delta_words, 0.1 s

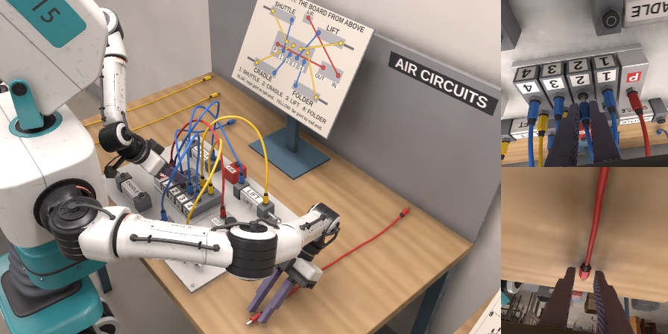R 21 987 669, -55 71 -45, 63 0 -77, 27. L -196 910 1053, 47 80 38, -63 0 78, 14. Base. Camera 1000, 0 64 77, 100 0 0

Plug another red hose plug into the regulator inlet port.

R down 7 tipaway 0 L down 6 tipaway 0 close 14
